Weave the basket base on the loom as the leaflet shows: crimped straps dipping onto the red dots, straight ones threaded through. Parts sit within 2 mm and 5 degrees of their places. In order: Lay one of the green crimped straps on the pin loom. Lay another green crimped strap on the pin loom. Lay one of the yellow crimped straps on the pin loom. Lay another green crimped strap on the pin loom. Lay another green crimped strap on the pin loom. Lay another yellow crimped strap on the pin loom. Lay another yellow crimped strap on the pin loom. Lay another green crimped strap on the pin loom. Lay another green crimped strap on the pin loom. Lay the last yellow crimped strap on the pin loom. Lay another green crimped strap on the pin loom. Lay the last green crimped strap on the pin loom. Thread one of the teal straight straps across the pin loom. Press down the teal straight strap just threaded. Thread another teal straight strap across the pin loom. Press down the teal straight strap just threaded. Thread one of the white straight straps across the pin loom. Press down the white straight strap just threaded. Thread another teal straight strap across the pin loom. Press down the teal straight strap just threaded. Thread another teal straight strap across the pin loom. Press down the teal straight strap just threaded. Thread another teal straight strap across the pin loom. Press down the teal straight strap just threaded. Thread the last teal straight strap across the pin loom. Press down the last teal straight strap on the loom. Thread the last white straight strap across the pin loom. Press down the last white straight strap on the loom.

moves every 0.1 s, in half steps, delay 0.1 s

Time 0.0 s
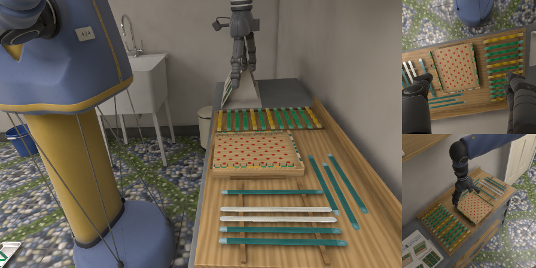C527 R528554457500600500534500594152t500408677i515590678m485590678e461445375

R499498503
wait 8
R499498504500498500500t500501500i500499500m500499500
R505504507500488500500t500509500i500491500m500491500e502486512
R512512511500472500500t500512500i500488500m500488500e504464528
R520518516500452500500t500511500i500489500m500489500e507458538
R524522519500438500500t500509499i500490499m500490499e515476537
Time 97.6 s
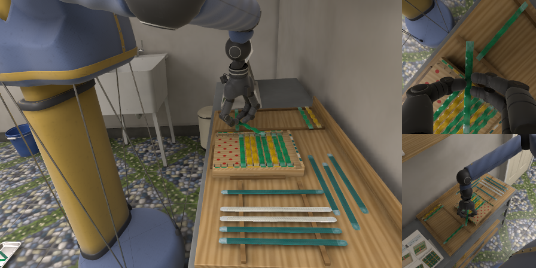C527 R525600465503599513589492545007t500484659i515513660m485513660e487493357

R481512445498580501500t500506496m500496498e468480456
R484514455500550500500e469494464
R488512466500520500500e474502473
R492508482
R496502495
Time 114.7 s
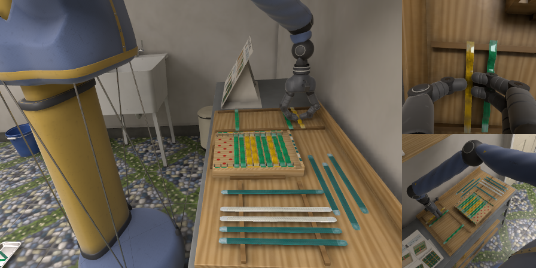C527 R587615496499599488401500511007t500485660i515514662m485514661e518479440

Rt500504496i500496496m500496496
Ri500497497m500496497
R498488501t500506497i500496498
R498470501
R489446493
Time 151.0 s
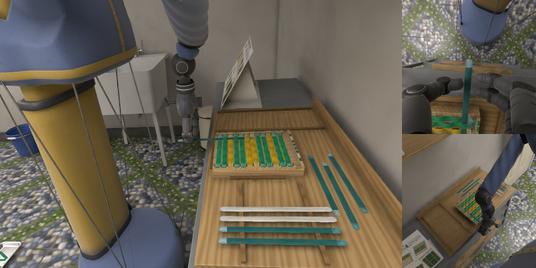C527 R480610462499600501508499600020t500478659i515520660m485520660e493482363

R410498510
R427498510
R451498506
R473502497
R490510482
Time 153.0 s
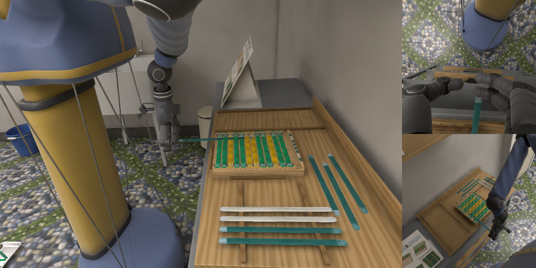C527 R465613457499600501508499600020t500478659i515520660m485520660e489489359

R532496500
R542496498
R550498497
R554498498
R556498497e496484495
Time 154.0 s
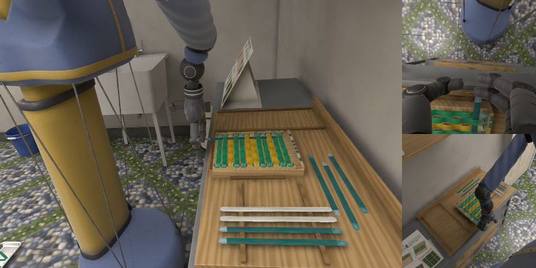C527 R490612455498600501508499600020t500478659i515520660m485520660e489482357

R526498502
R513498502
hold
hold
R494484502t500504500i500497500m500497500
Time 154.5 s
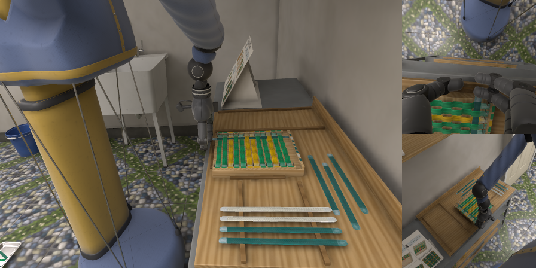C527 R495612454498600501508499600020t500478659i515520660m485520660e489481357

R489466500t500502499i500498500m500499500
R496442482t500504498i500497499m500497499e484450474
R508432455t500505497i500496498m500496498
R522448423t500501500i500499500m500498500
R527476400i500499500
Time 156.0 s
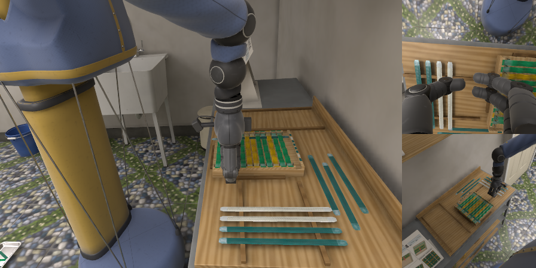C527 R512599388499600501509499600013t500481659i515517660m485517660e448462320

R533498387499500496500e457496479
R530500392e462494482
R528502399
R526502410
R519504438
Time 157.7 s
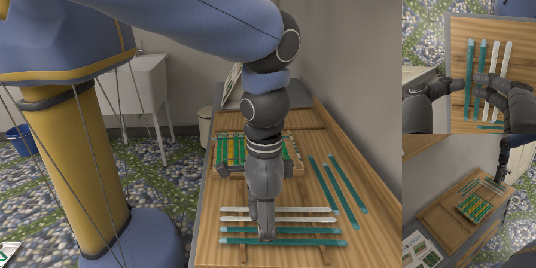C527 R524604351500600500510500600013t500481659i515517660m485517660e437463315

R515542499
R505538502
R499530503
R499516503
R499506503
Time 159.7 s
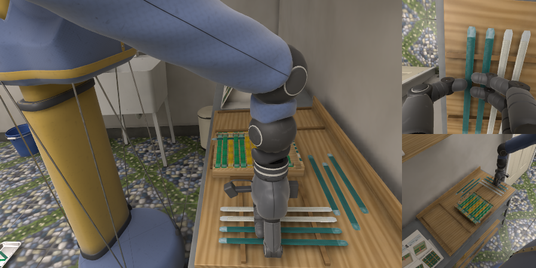C527 R526615351500600500510500599006t500485658i515513660m485513660e442469317

R491432511
R481418526e477462489
R458430549e475464490
R436454571e475480490
R424478586e477496489
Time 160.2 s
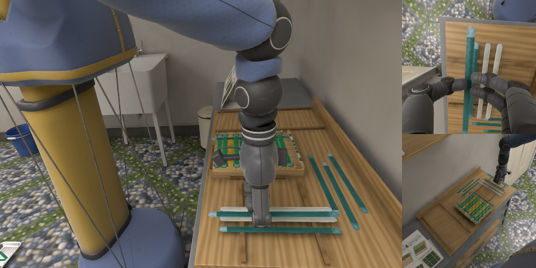C527 R520599358501600499510500599005t500485659i515513660m485513660e437461315

R423492588e485504493
R419500590e490510495
R421500589e497508499
R421498589
R420498591
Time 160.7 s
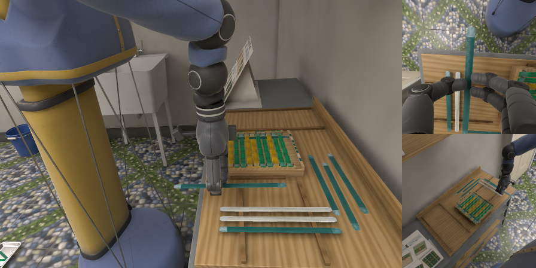C527 R500597380501600499510501599005t500485659i515513660m485513660e433460313

R421498591
R421498591e525514510
R421498589e532512514
R421498589e540512518
R418502588
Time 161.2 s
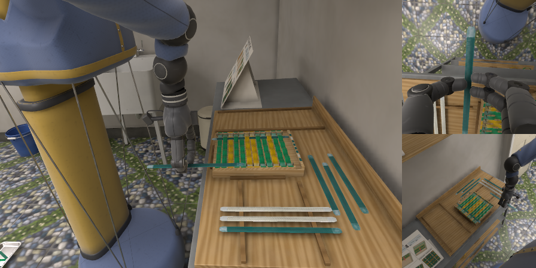C527 R479597403501600499510501599005t500485659i515513660m485513660e439464316

R422504586
R426508581
R438510570e559530537
R454508550e541522526
R473504531e517516513
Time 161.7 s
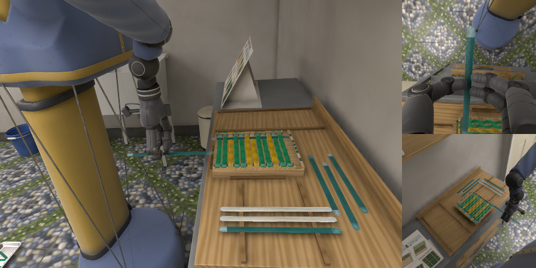C527 R461600423501600500510500600005t500485659i515513660m485513660e456471325

R486500515e501506504
R494502508e494504502
Re488506496
hold
hold
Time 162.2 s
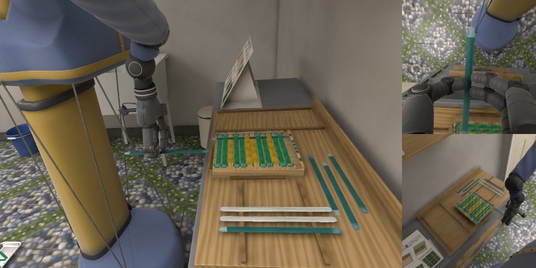C527 R459601426501600500510500599005t500485659i515513660m485513660e460473328

hold
hold
R499496503
hold
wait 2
R499510503497502499500
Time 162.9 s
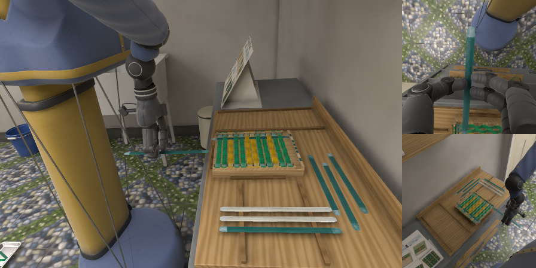C527 R459601426501600500510500600005t500485659i515513660m485513660e460473328

R499524503499502496500
R499534503498500494500
R498538501500500494500
R499532503
R499522503501500496500
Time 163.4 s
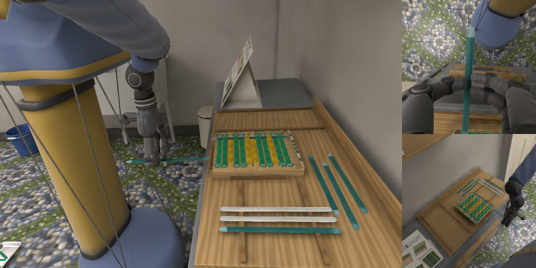C527 R459608426504600499511500599005t500485659i515513660m485513660e459479328

R507514502
R511512500499500496500
R511510502
R511508502
R511506502499500498500
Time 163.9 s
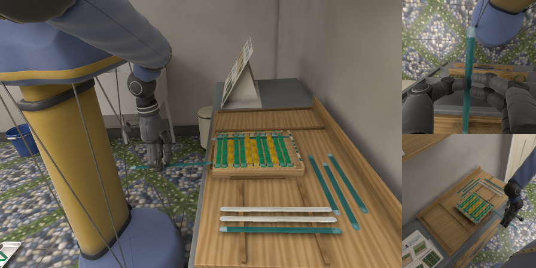C527 R461613426506600499511501599005t500485659i515513660m485513660e458484328

R511502500
R511500502
R513498502
R515496501
R515496501
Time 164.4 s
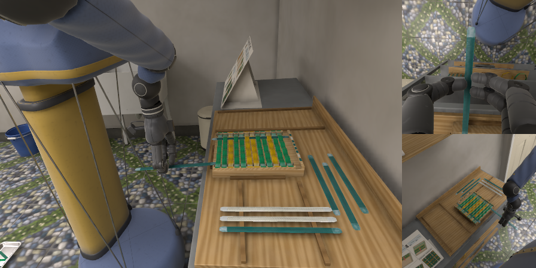C527 R465614425507600499511501599005t500485659i515513660m485513660e458484328

R515496501
R517496500
R517494500501500502500
R518492502502500506500e500482500
R520488502500500506500e507478502
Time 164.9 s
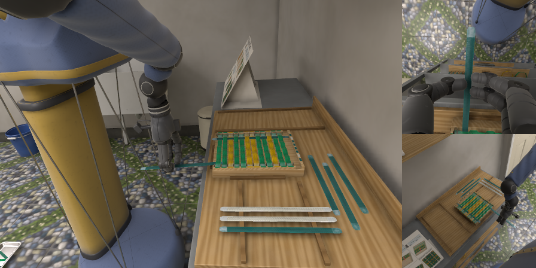C527 R469613425506600499511500599005t500485659i515513660m485513660e459483328

R523488500500500506500
R525488500501500508500
R527490499
R532492500499500504500
R538494500
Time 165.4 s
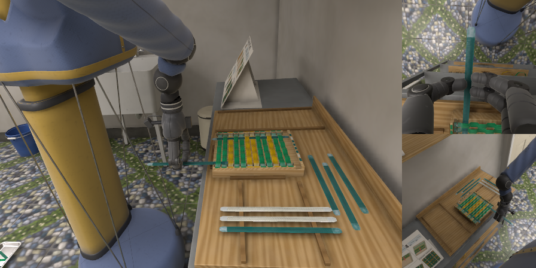C527 R476611424500600500511500599005t500485659i515513660m485513660e461478329

R544494499501500502500
R548496498
R547498496e506490504
R546498497e510490509
R540498499
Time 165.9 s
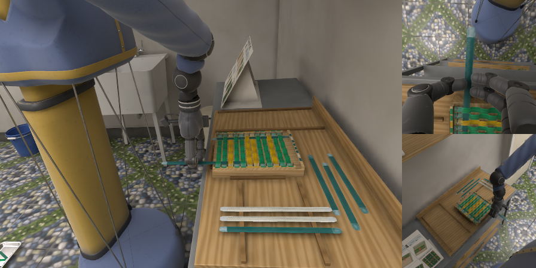C527 R488610423499600500511500599005t500485659i515513660m485513660e464476331

R530498500
R522498501
R513496502
R505498502
R501498502
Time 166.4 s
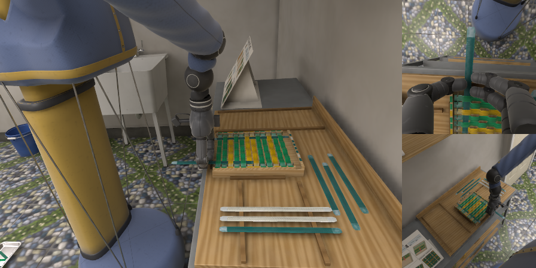C527 R495610423499600500511500599005t500485659i515513660m485513660e466475333

hold
hold
Rt500502499i500499500m500499500
Rt500501500i500499500m500499500
Rt500498500i500502500m500502500
Rt500497500i500503500m500503500
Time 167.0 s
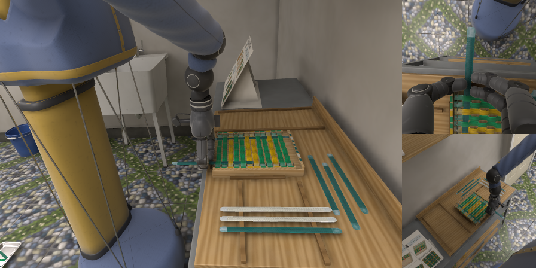C527 R495610423499600500511500599005t500485659i515513660m485513660e466475333

Rt500495500i500505500m500505500
Rt500493500i500507500m500506500
Rt500494500m500505500
hold
Rt500500499
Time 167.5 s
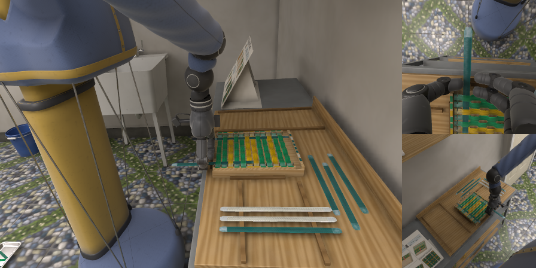C527 R495610422499600500511500599020t500477659i515520660m485519660e466475333

hold
R491498503t500501500
R474498505
R451496506
R427496509e481504488
R411496512
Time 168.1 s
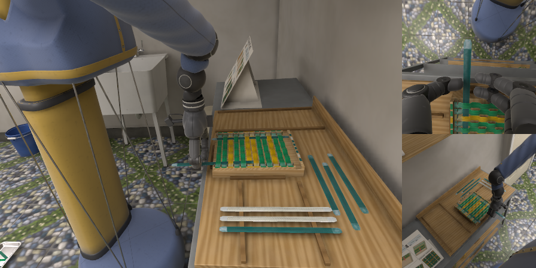C527 R488610423499600500511500599020t500478659i515521660m485520660e464476331

R405496512
R407496511
R412496509
R427498509e485512493
R449498507
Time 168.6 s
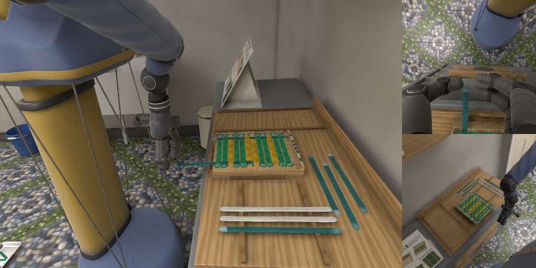C527 R464610425500600500511500599020t500478659i515521660m485520660e459479328

R474500498
R490508482
R497512473
R499512473
R500508481
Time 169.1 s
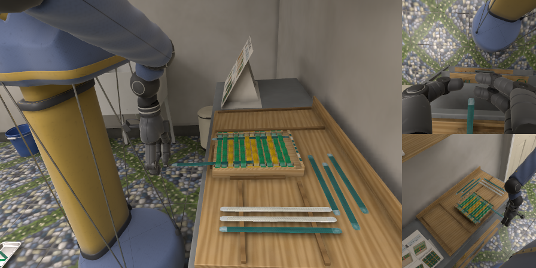C527 R459612422499600500511500599020t500478659i515521660m485520660e454481325

hold
R501498502
hold
hold
hold
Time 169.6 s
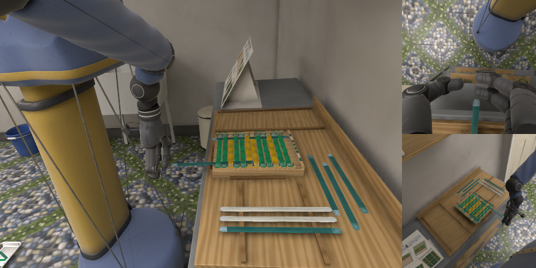C527 R459613420499600500510500599020t500478659i515521660m485520660e451481323

R506498500
R516498497
R520496497
R521494499
R525494500
R532496501e504488501
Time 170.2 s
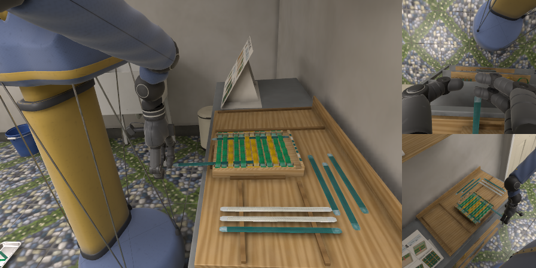C527 R463612419499600500511500599020t500478659i515521660m485520660e451480323

R540496501e508488506
R548498498e509490507
R550498497
R551498499
R549496500
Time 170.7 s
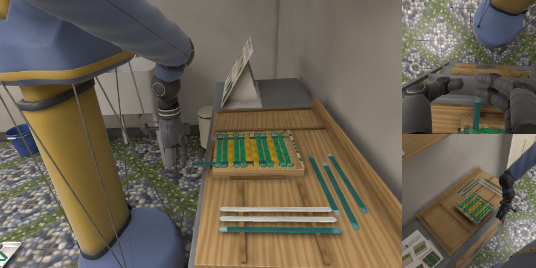C527 R475612418499600500511500599020t500478659i515521660m485520660e455478325

R548496498
R550498497
R549498500e513490508
R536498500
R523498500
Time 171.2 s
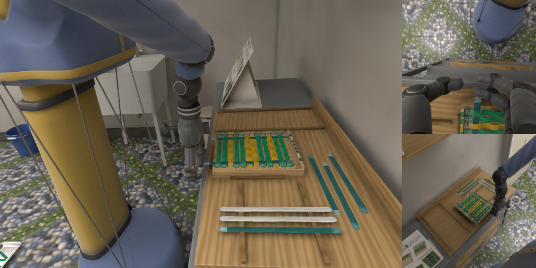C527 R488612417498600500511500599020t500478659i515521660m485520660e459476328

R509498501
R503498501
hold
hold
hold
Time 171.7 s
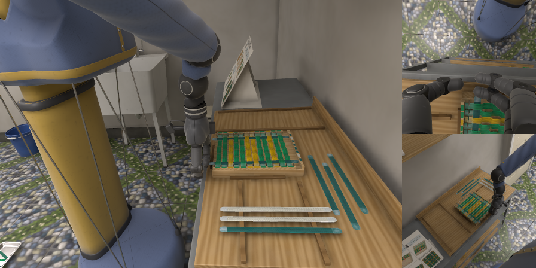C527 R491612416499600500510500599020t500478659i515521660m485520660e460475328

R501494504t500501500i500499500m500499500
R495482504
R492468501t500503498i500498499m500498499
R504446486t500505498i500496499m500496499
R524434466t500505498
R550448442t500501501i500498500m500499500e464456475
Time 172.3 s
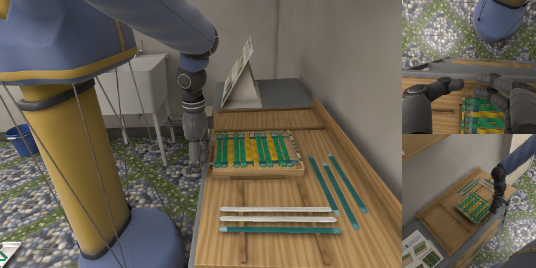C527 R491606415499600500510500599016t500480657i515519659m485518660e458471327

R565474426500500500500t500499501e464472476
R574490415499500498500t500498502m500501501e465480478
R574496413t500499501i500500501
R572500414
R573500417499500498500
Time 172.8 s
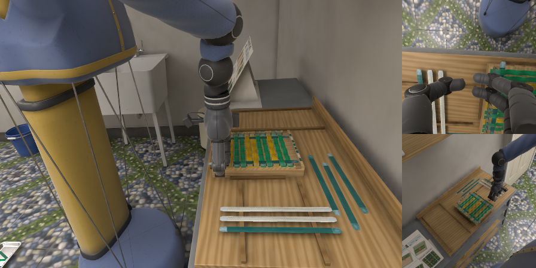C527 R507600396499600500510500599013t500481659i515517660m485517660e449463321

R567502424499500496500e492496496
R557504434
R539502453
R524500472
R509500490
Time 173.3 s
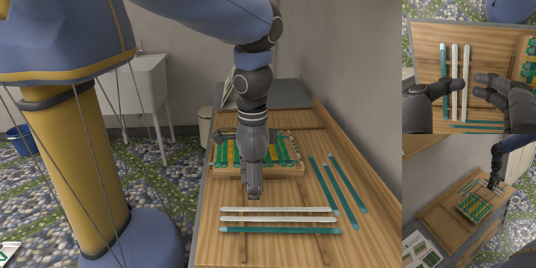C527 R523601376500600500510500599014t500481659i515517660m485517660e448463320

R504498499
R501498502
hold
hold
R499496503
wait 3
R503506503
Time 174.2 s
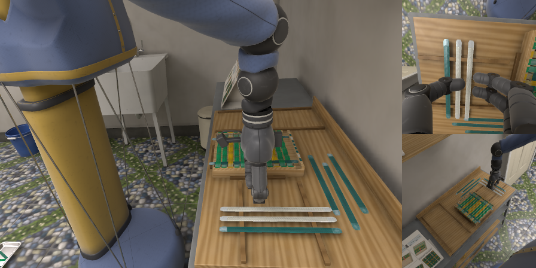C527 R525601375501600500510500599014t500481659i515517660m485517660e448463320

R510518503
R515532501
R515540501
R511542502
R505538502e516524509
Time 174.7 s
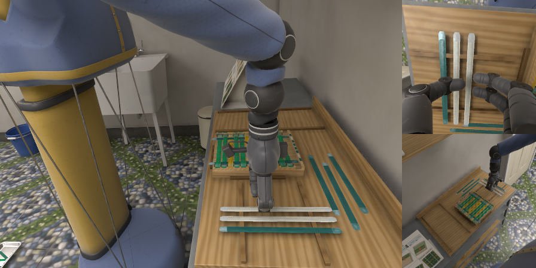C527 R528609375500600500510500599014t500481659i515517660m485517660e451467322

R499528503
R499516503
R499506503
hold
hold
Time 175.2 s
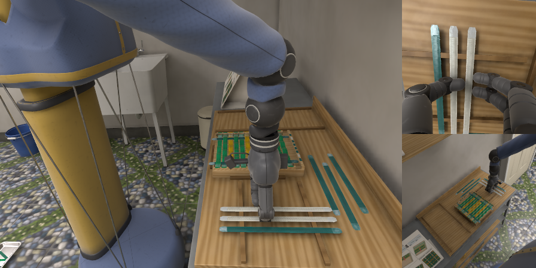C527 R529615375501600500510500599013t500481659i515517660m485517660e453471323

hold
hold
hold
Rt500503500i500496500m500497500
Rt500505500i500495500m500495500
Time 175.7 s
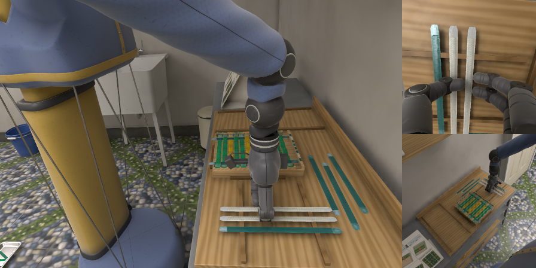C527 R529615375501600500510500599013t500481659i515517660m485517660e453471323

Rt500505500i500495500m500495500
R499496503t500504500i500495500m500495500
Rt500500499i500499499m500499499
Rt500501498i500498498m500498498
R499496503t500502497
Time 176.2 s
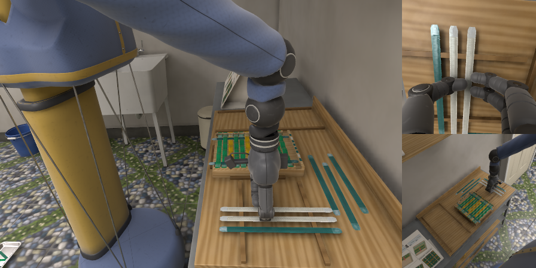C527 R529615375501600500510500599005t500485659i515512660m485513660e453471323

R499480503i500498499m500498499
R499462503t500503499
R491434510
R475420519e479460488
R452430540e476464487
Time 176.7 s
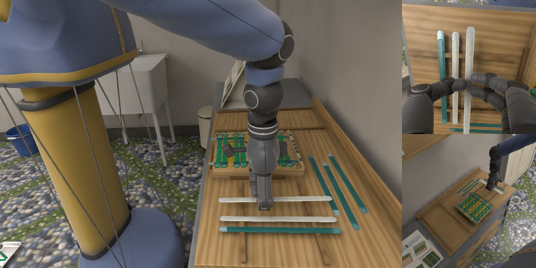C527 R528606376501600500510500599004t500485658i515512660m485513660e451467322

R426454562e476482487
R413478573e482498489
R407492575e487504492
R408498576e492508494
R406498577e500512500
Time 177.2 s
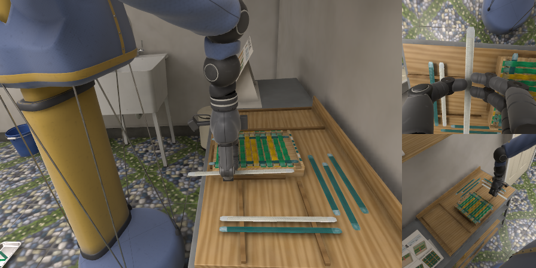C527 R508597391502600499510500599004t500486658i515512660m485513660e446462319

R406498577e505514502
R408498576e510516505
R405502575501500504500
R407498575e525518512
R406500577e534520518
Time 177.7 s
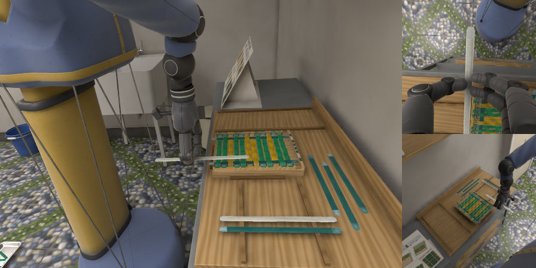C527 R483598411501600500511500599004t500486658i515512660m485513660e449465321

R410502576e543522525
R414506570
R425510560
R446508544
R467506528
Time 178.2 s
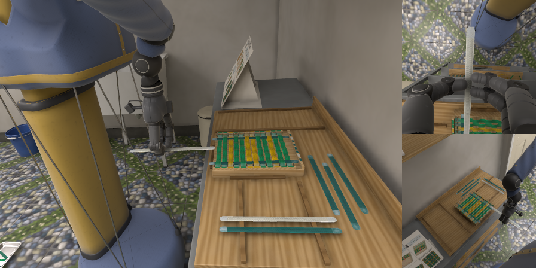C527 R462600428501600500510500599004t500486658i515512660m485513660e461472329

R482504515
R492502507
hold
R499498503
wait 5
R503512503499502503500
